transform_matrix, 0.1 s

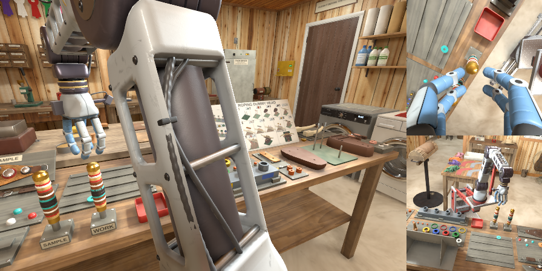R 813 -126 262, 0 0 -100, -100 4 0, 31, tips 18 -24 147, 18 24 147, -18 23 147, -18 -24 147. Base. Camera 291 112 468, 51 -80 -33, -84 -54 0
matrix: -0.037 -0.999 0.001 0.813 -0.999 0.037 -0.004 -0.126 0.004 -0.001 -1.000 0.262; gripper: 0.031; thumb: 0.018 -0.024 0.147; index: 0.018 0.024 0.147; middle: -0.018 0.023 0.147; ring: -0.018 -0.024 0.147
base: 0.000 0.000 0.000

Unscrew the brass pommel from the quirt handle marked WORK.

matrix: -0.036 -0.999 0.001 0.814 -0.999 0.036 -0.004 -0.129 0.004 -0.001 -1.000 0.258; index: 0.018 0.023 0.147; ring: -0.018 -0.023 0.147
